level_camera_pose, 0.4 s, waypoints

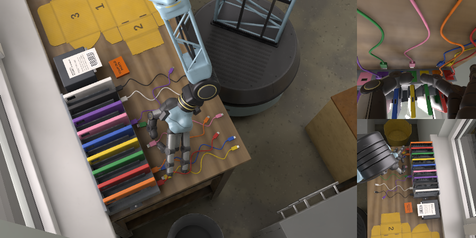R -68 1271 377, -51 75 -41, 51 -12 -85, 16, tips 0 -21 158, 30 125 157, 0 18 160, -30 122 160. Camera 2052, 0 94 34, 100 0 0
R483818344449575459551488415016t500500500i500500500m500500500r500500500

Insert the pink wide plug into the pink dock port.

R482820345449575459551488415016r500504496
